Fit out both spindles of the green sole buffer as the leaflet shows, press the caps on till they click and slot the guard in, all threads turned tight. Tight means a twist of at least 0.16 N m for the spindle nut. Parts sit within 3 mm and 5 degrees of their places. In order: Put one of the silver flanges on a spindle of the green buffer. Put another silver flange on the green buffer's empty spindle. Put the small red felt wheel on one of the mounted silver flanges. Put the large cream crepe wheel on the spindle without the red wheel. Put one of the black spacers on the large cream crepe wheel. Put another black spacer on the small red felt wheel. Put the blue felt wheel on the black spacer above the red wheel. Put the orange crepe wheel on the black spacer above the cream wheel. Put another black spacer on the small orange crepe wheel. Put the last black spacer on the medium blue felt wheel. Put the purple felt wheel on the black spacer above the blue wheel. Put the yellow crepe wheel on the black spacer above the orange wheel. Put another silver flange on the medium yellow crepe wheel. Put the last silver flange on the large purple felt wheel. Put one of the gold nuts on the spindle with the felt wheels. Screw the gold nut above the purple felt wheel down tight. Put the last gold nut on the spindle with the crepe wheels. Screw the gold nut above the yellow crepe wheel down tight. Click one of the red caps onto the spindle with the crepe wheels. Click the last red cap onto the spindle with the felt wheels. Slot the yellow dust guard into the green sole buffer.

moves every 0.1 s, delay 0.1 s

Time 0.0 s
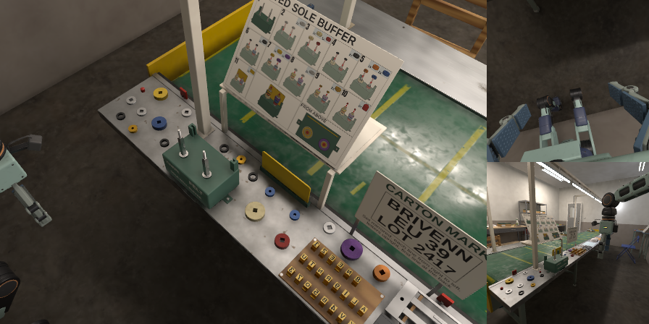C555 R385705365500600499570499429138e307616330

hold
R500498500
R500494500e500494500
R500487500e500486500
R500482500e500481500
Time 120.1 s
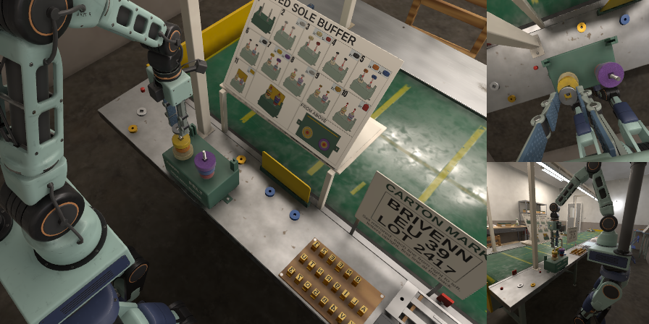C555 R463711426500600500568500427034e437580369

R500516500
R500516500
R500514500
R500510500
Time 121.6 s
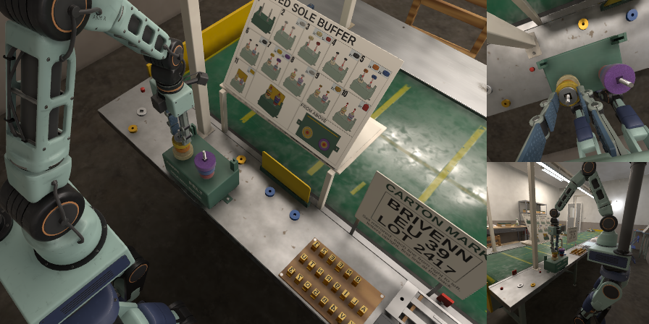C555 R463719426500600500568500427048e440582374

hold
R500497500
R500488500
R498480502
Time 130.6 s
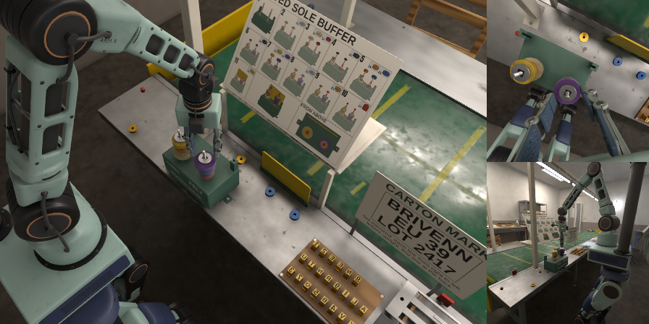C555 R482712410501600501600500490049e444579360

R519494523501511500500
R524509528501514500500
R526522530501516499500
R524533528501517499500
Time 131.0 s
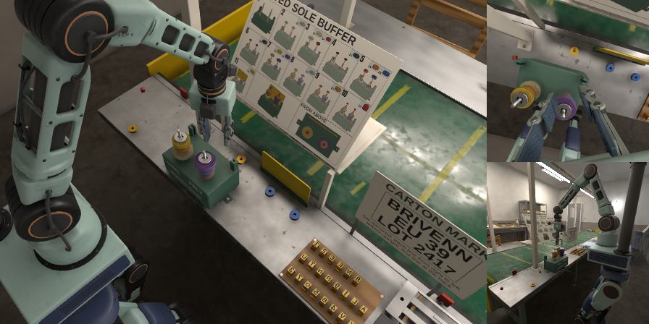C555 R491715421501600502595500470043e453585368

R521540523502517499500
R518544518502518499500
R516545516502518498500
R514546515502517498500
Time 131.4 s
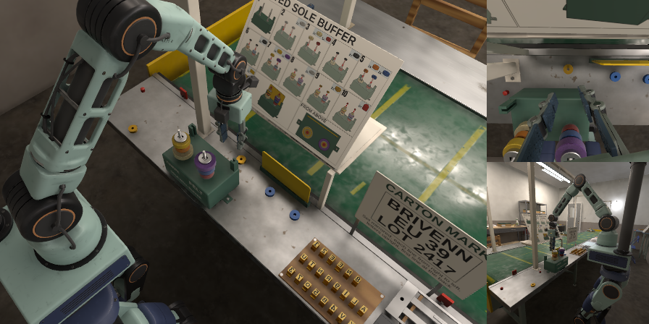C555 R499733430502600503584500446043e463597382

R513546513502516498500
R510541509502514498500
R506535506502511499500
R504526504502507499500
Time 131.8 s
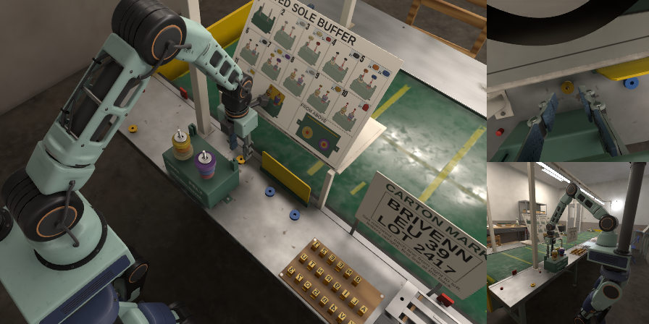C555 R504751435504600504571500430043e469609392

R502519501501503499500
R500511500
hold
R500501500
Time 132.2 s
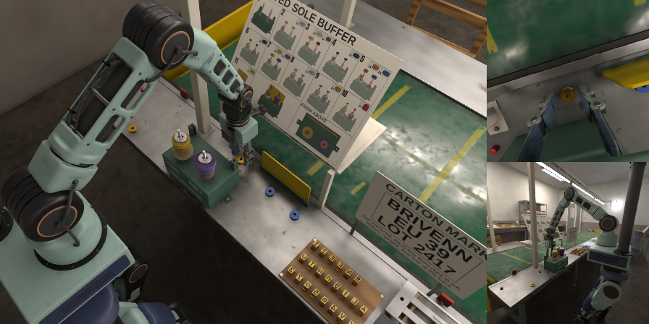C555 R504756435505600505569500428043e470613394

R500500500
hold
R500502500
R500506500
R500508500
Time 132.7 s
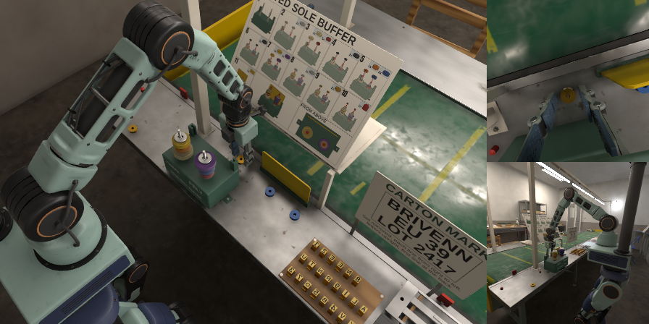C555 R504758435505600505569500428043e470614395

R500507500
R500504500
hold
hold
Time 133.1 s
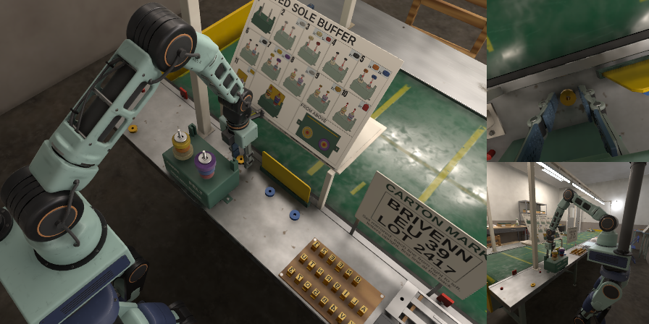C555 R504760435505600505569500428043e471615395

R500500500500500500474
hold
hold
hold
hold
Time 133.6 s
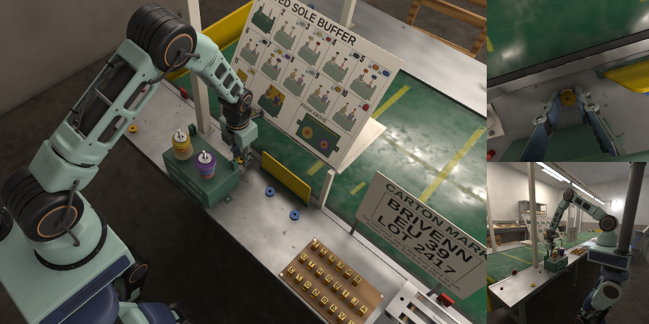C555 R504760435505600505569500428028e471615395

hold
R500498500
R500490499
R498480498
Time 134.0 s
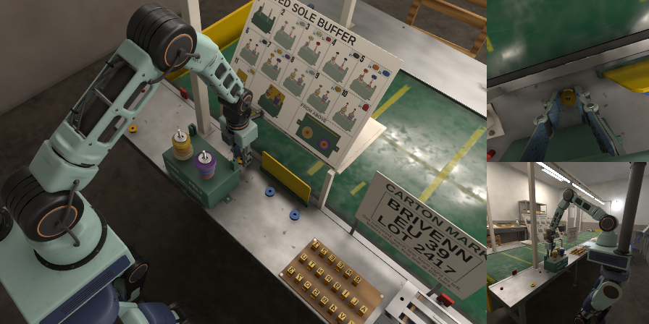C555 R504759435505600505569500428028e470614395

R493467494
R488458490
R484454485
R482454482e479464471
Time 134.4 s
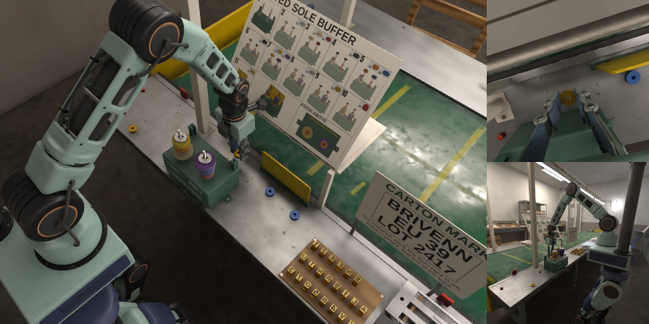C555 R501744432506600505569500428028e463600387

R482454481
R481455479
R480456477
R480457475
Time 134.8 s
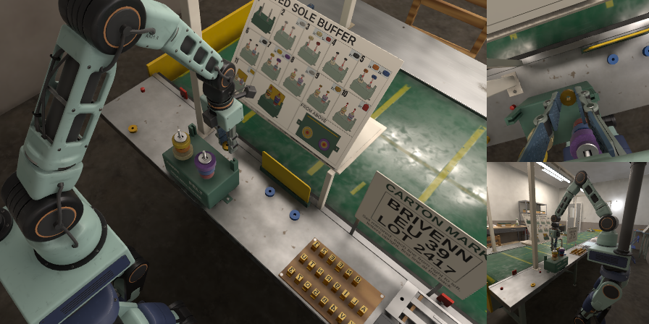C555 R492724423506600505569500428028e451586373

R480460474
R482465476
R486475482
R491484488
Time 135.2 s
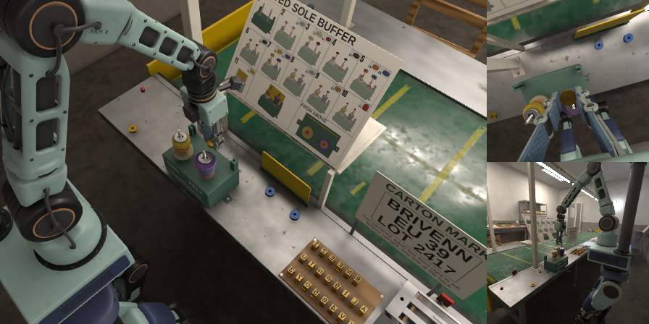C555 R484707412506600505569500428028e437577359

R496493494
hold
hold
hold
